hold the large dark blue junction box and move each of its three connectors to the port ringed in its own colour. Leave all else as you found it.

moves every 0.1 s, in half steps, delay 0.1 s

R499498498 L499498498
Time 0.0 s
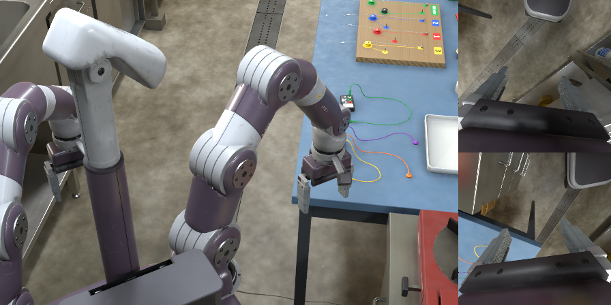C541 R546788537500600500411499454094e513679502 L414773536500600500411499454094e406683476

R502498499
R513498502502504495500
R529500508504512487500
R545500517507518478500
R559498528512522471500
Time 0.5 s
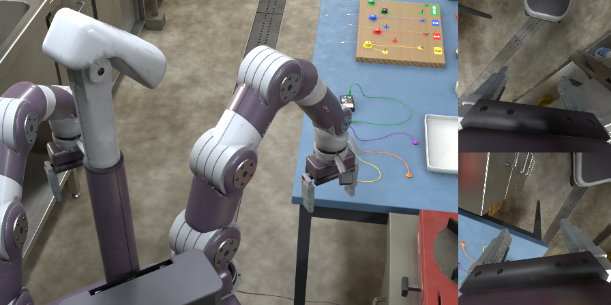C541 R552788539509600502408509462094e514680503 L414773536500600500411499454094e406683476

R571494542521526467500
R575488558531530468500
R572480573541528470500
R560474586548526475500
R544468597555522485500e509516513
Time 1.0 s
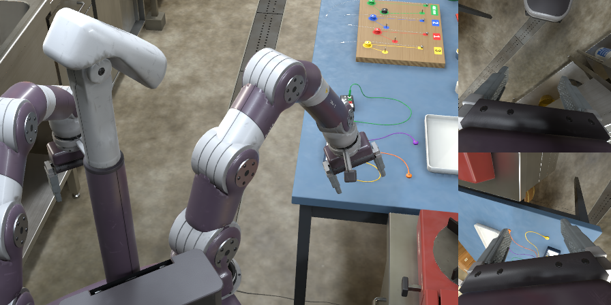C541 R570786555535591522408538491094e516683506 L414773537500600500411499454094e406683476

R523466601561514495500
R501468601560508507500e512512514
R483472592556504516500e509516513
R463476580550498526500e510514511
R455478566541494531500e510512511
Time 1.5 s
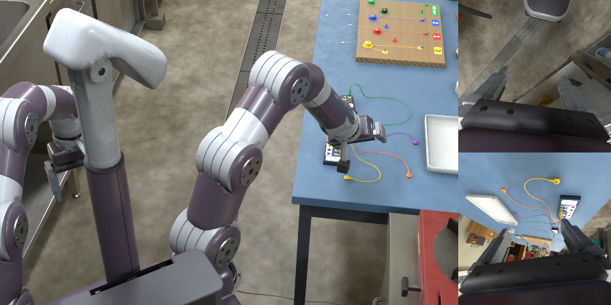C541 R572778582536572560407529521094e518687510 L414773537500600500411499454094e406683476

R453486549530492532500e509512509
R458490536521492527500e506512508
R466494522515494519500e505508506
R480496510508496512500e505506504
Re504504503
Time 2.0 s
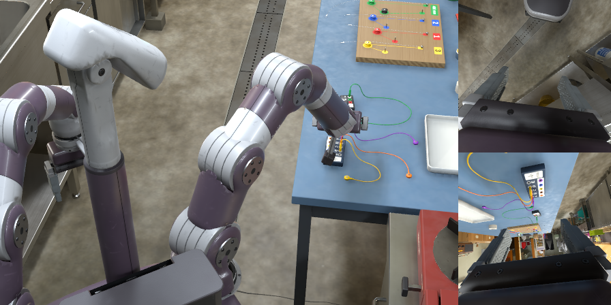C541 R561776593516563576402501519094e520689512 L414773537500600500411499454094e406683476

R496498497
hold
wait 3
R498496496
hold
R498496496
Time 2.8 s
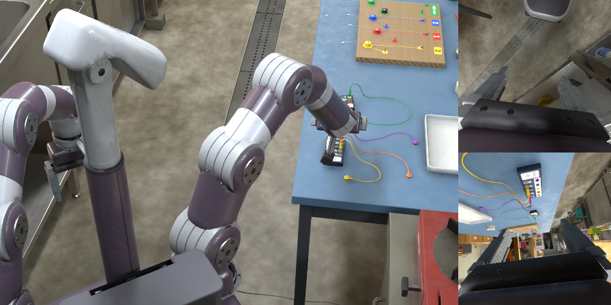C541 R561776593515563576402500519094e520689512 L414773537500600500411499454094e406683476

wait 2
L498500496
R500506496e501514497 L498508496e501508502
R500522496e501530497 L499524498e501524502
R499536498e500542500 L499540498e501542502
R499548498e504548503 L499548498e501548502
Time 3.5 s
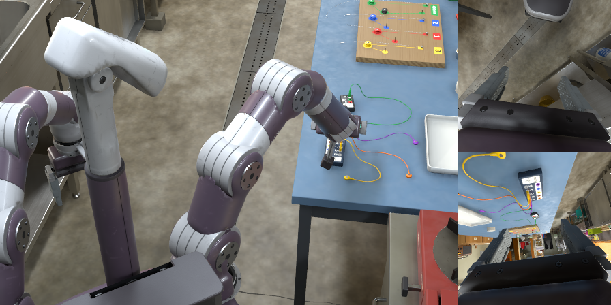C541 R561780593515563576402500519094e520692512 L414777537500600500411499454094e406685476

R499550498e505550504 L499550498e501548502
R499546498e504548503 L500548496e501546502
R498538496e500544500 L500538496e501542497
R498524496e498534496 L499524498e500534496
hold
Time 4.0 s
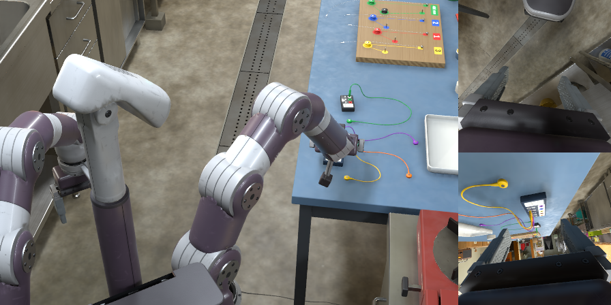C541 R561793593515563576402500519094e520705512 L414790536499600500411499454094e406698476

hold
hold
hold
hold
R497520508501500502477
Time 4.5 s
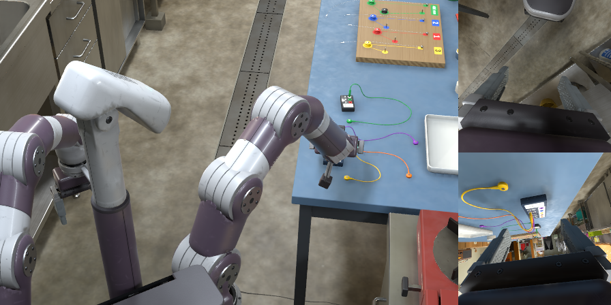C541 R561793593515563576402500519094e519707512 L414791537500600500411499454094e406700476

R498542517501500502469
R499548516
R499540512500500500497
R498532505
R498522501
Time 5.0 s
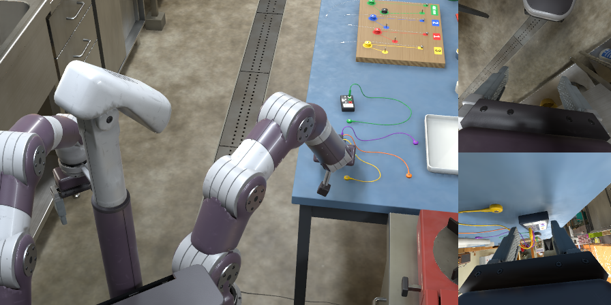C541 R560804597514563576402499519060e522714517 L414791537500600500411499454094e406700476

R499510498
R499502498
hold
R499498498502500499496
hold
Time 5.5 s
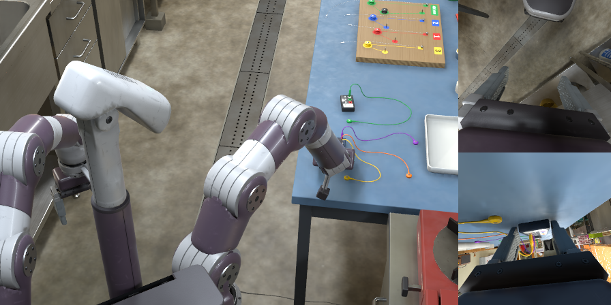C541 R560807597514563576402500519060e523717518 L414791537500600500411499454094e406700476

hold
hold
R499498498500502500460
R499498498500502500460
R498498496499500498490
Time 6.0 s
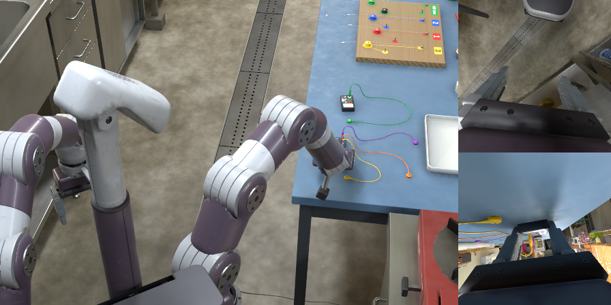C541 R560806597515563576402500520050e523717518 L414791537500600500411499454094e406700476

R498498496499498498490
R499498498500500500490
hold
hold
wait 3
R486496482500510500500
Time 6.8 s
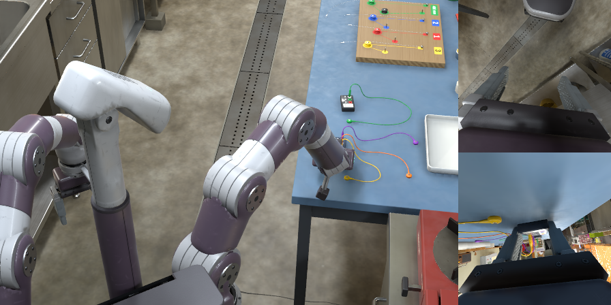C541 R560806597515563577402500519050e523717518 L414791537500600500411499454094e406700476

R474496466500522500500
R464496460500528500500
R459498456498532501500 L498498496
R459498451498534501500
R459498451500534500500
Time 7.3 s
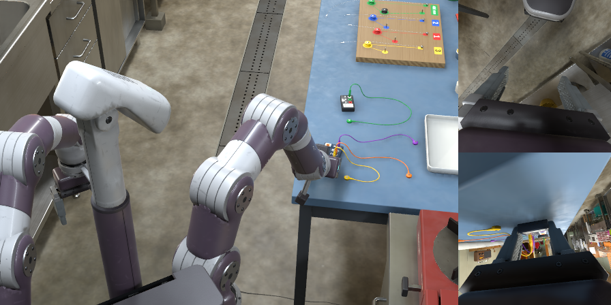C541 R554806589530563572408500539050e513713514 L414791536499600500411499454094e406700476

R458498454500534500500
R459498456500534500500
R461500455500534500500
R464500456500534500500
R468498460500530500500
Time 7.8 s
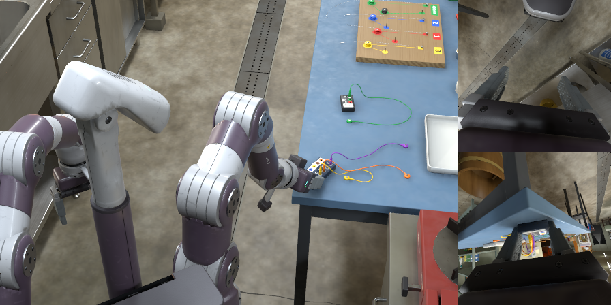C541 R543806576552563558426500567050e500708512 L414791537499600500411499454094e407700476

R475498470500522500500
R485498485501512502500
R495498494
hold
hold
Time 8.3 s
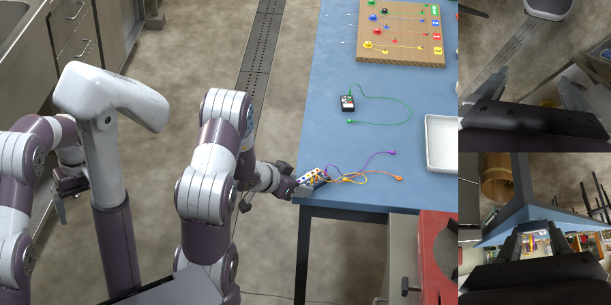C541 R538806570561563548438500578050e495707513 L414791537499600500411499454094e407700476

hold
hold
hold
R499498498
R499498498498500501517
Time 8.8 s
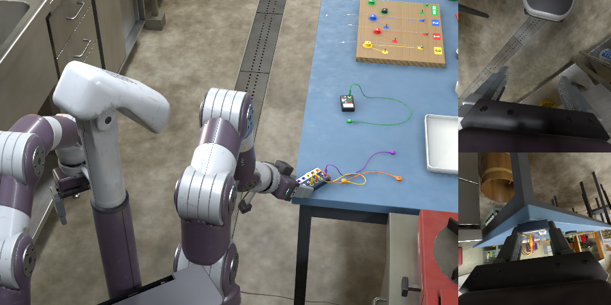C541 R538806570561563548438500578050e495707513 L414791536500600500411499454094e407700476

hold
R499498498500500500500
hold
R498494496 L504498498501500497500
R492474493501504502500 L532502506502496490500
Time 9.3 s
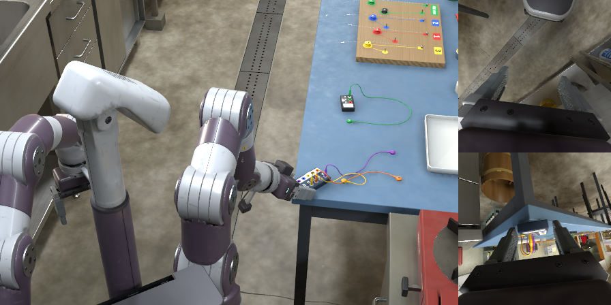C541 R538806570561563548438500579067e495707513 L415791537500600500411500454094e406700476

R488452490499508503496 L564506514503490480497
R492450493497518504500 L584508519506486472500
R498454496496526505496 L596506524507484469500
R501456502497530506500 L601504526506484468500
R503458505498534505496 L601500526505484466497
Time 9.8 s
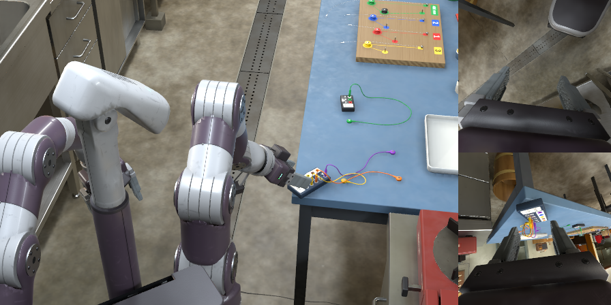C541 R536794569566567535454500589059e491698509 L438793543524597506420523444091e411704480

R503468505498536505500 L598498524503482467500
R503478505498536505495 L596494524503482467500
R504484507500534504500 L593494524503480467500
R505488506499534503495 L591492523501478468497
R506488508499534503500 L589488524501478468500
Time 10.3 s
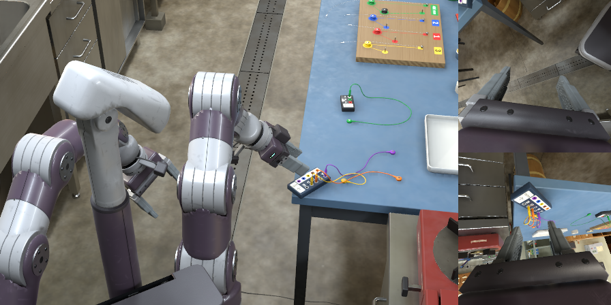C541 R537789571570570513482499598045e490698514 L462793550547587513439543433085e416708483

R505488509502534504495 L588488522501478468500
R503490510502536504500 L581488521498478470500
R505490509499536503495 L575488519496476471497
R505492509499534503500 L574488520497476472500
R505492506502534504496 L571490519497476472500
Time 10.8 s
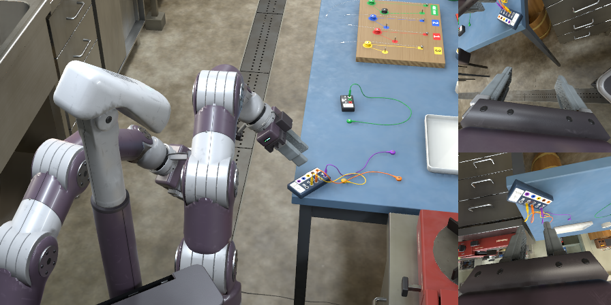C541 R539786574568572489516500599035e491704523 L485790557565572523468554422082e423714486

R507492505502534504500 L567490517494476471500
R507494505501534502495 L561494513491474473497
R505496506501534502500 L557494515492474475500
R506496503501534502496 L557496513492474475500
R508498503503534501500 L553500511488474477500
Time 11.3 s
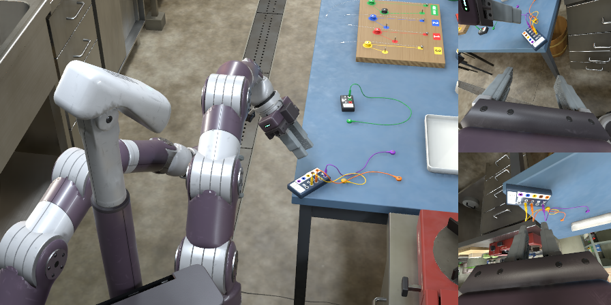C541 R540785577557575466551500586022e496714534 L505788562575556536504551414079e432722487

R506498503503534501495 L547504507486474478497
R506498503504534503500 L544504506486474478500
R506498503502534504500 L543508505484474479500
R506498503501528502500 L541512501484474481500
R505498502500522500500 L535518498482474482496
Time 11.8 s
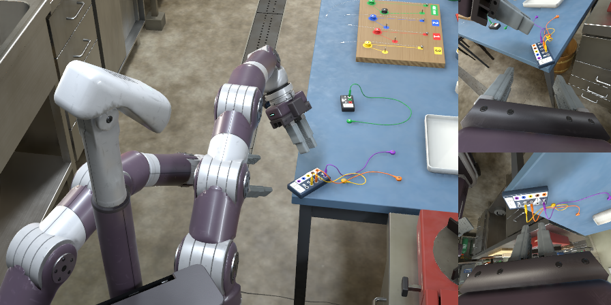C541 R542785579542577451575500566017e501726541 L517791565575548547534533412076e439730487

R502498499500512500500 L533518494481474481500
R500498496502504499497 L532518492483476484500
R500498496502500499500 L518512495488486490500
L504502495
Re502504504 L503504496496496497500e502516495
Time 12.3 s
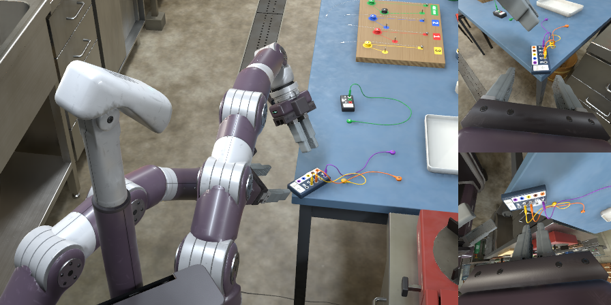C541 R543785579539577450579500562014e503728542 L524795564572546552550517415072e444735486

L513516491489488492500
L520520487484484490500
Re499504503 L515512490490488494500e509526491
Re499504503 Le497530490
Re499504503 Le494526492
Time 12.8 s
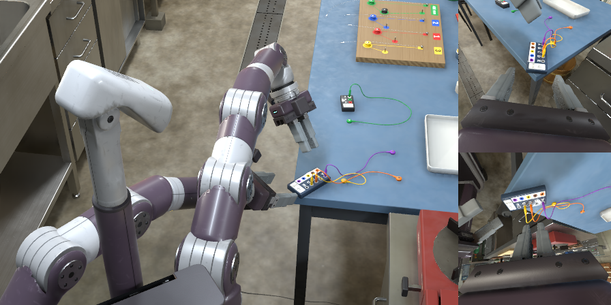C541 R543785579539577450579500562014e503728542 L527799563570547554559507419072e446741484

hold
Re499504503 L499496498502500499500e495522496
L503500496498498496497e500524496
L510508493492492493500e509518500
L498498496500500500500e501500502
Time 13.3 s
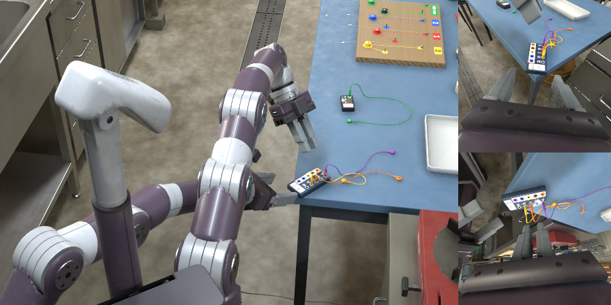C541 R543785579539577449579500562014e503728543 L528799563570546555560504420069e445746482

hold
hold
hold
hold
R500500496500500500496 L501498497501500497500
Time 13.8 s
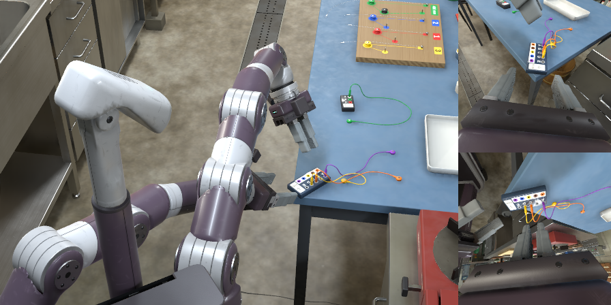C541 R543785579539577450579500562014e503728543 L527799563570546554559505420069e445746482

R499512494500498500500 L511498499505498484500
R501524488e500500500 L522500502509496473497e495592487
R504524487500498500500e502500499 L530506509512496471500e505592497
R507518487e504500498 L536512517515500477494e517578511
R505512488e504500500 L533516521512500485500e524560521
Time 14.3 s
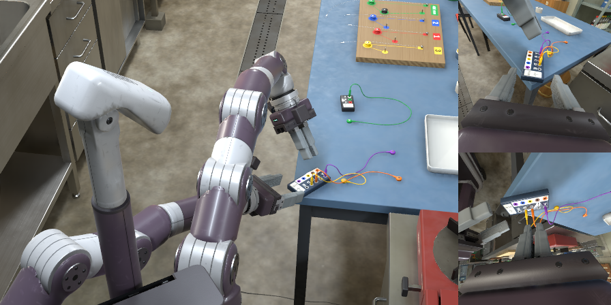C541 R544791577540577450578500563009e503727542 L534800566576527559561500421062e446764481

R503506492e504498498 L529516521e524544521
R502500495e504500500 L522512516503500496500e521532518
R500498496e504504503 L514508509e515520512
L506504503e508510507
Le504504503
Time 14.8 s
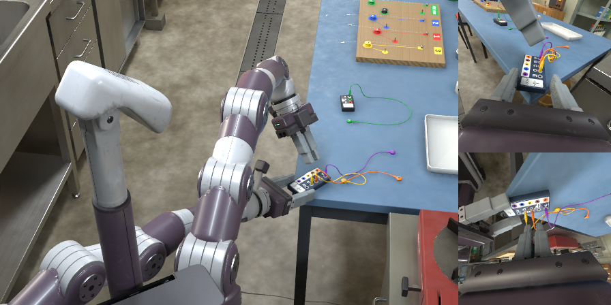C541 R544792576540577450578500563009e503727541 L539804569577523559561500421062e450770485

L501500497
L501500497500500500500
L498496496
hold
hold
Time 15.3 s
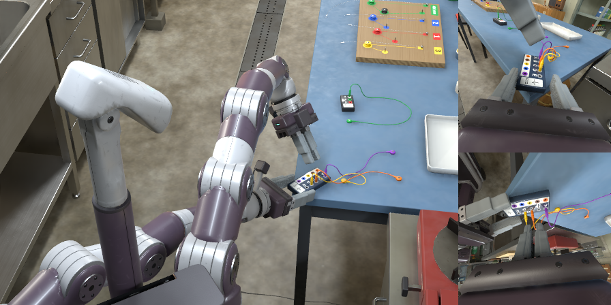C541 R544792576540577450578500563009e503727541 L539803570577523559561500421062e450770485

L496496500500500500496
L493494504502498499460
L495494503502498499460
L497496499500500500490
L498496496500500500490
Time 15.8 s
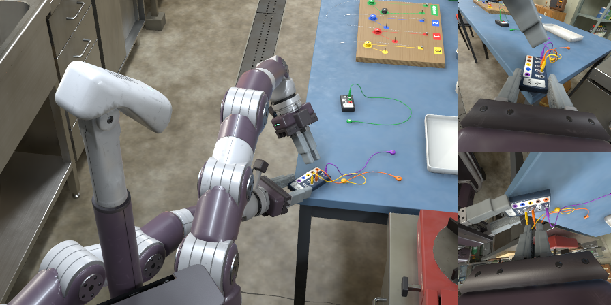C541 R544792576540577450578500563009e503727541 L539803571577523560562500421049e450771485

L498496496502500499490
L498502496e504500503
L498508496500500500500
L498514496499500503500
L498524496497500504500
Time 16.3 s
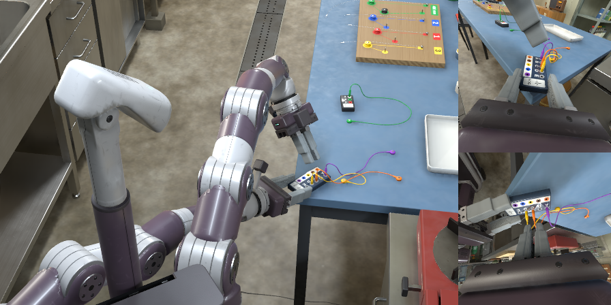C541 R544792576540577450578500563009e503726542 L539803571577522560562500421049e450770486

L497534495496500505500
L497540495
L497542495
L497542495495500507500
hold
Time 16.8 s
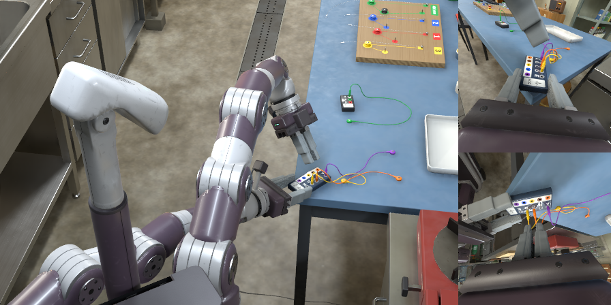C541 R544792575540577450578500563009e503727542 L539803571577521560562500421049e450772486

hold
R510510497 L495546496492500511500
R517518493 L495550496490500512500
R515516494500498500500 L495550496490500512500
R508508498
R504504500500500500500
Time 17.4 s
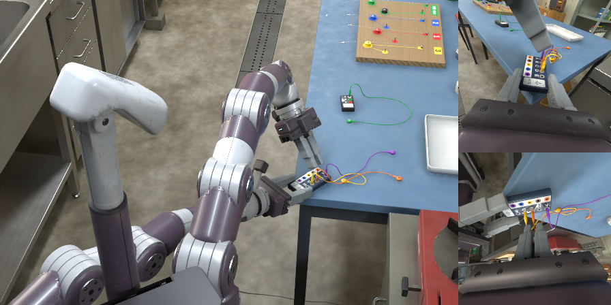C541 R547794574541577450577500563009e505727541 L539803571577522560561500421049e451771487

hold
hold
hold
hold
hold
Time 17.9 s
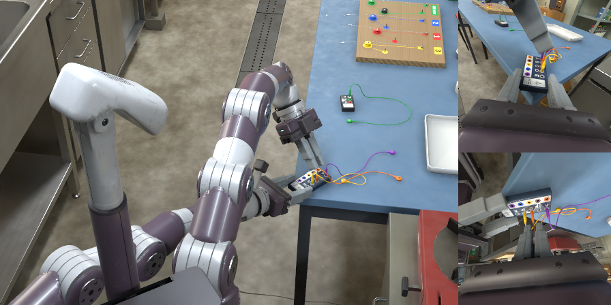C541 R547795574541577450577500563009e505727541 L539803571577522560561500421049e451771487

R502502504
R504504507
R504504507
hold
hold
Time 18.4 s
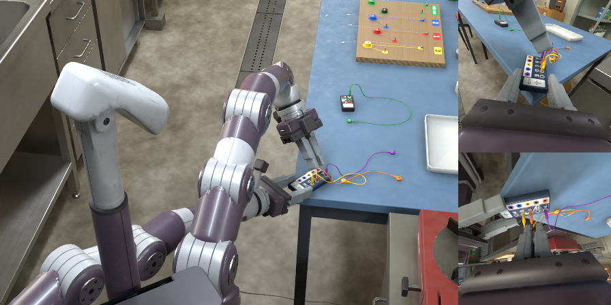C541 R547795574541577450577500563009e505728542 L539803571577522560561500421049e451771487

hold
R504502491497500499500
R509508486496502500500
R512514489
R508516489
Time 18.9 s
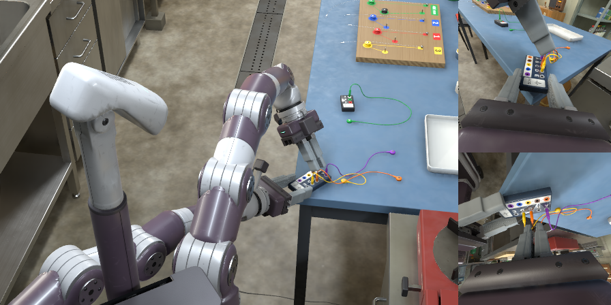C541 R548796573540576449578501563009e506728542 L539803571577522560561500421049e451770487

R503520494
R504524500
R503518501
R501510502500500500491
R499508503
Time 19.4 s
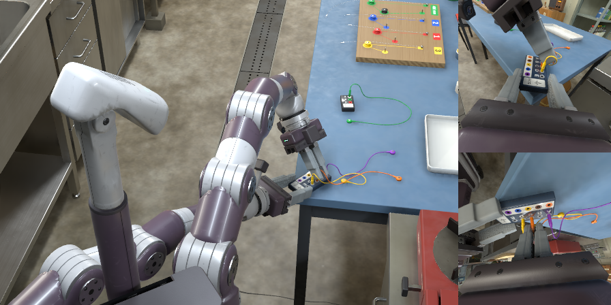C541 R549800571540576449578501563009e507729542 L539803571577522560561500421049e451771487

R498504501
hold
R501504502
hold
hold
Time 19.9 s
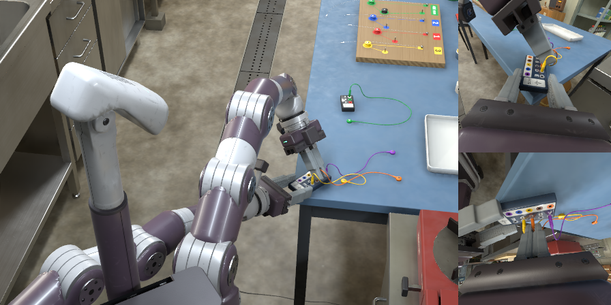C541 R549801571540576449578501562004e507729542 L539803571577522560561500421049e451771487

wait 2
R501520502
R501534502
R501526502
R502512504499498503500
R507496510499492503500
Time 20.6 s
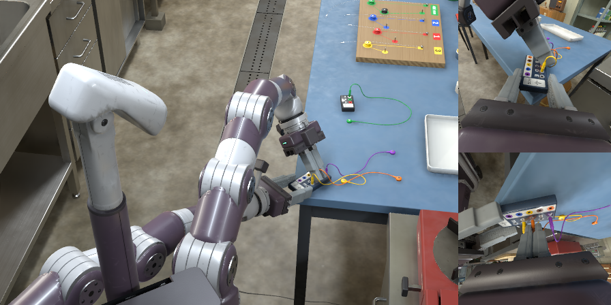C541 R549802571541575448578500562005e507730542 L539803571577522560561500421049e451771487

R514482518501484502500
R524476533502476499500
R534480543504468495500
R535490545507464496500
R525502535505464497500
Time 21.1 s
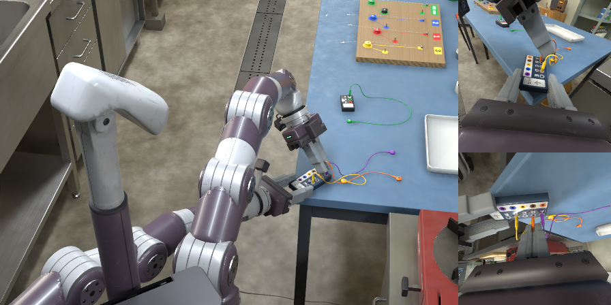C541 R553799575547576454566504575005e506729542 L539803572576522561562500422049e451772487

R527504538507464496500
R524510537505468497500
R517524527505474497500
R510538520504482500500
R507542514503490501500
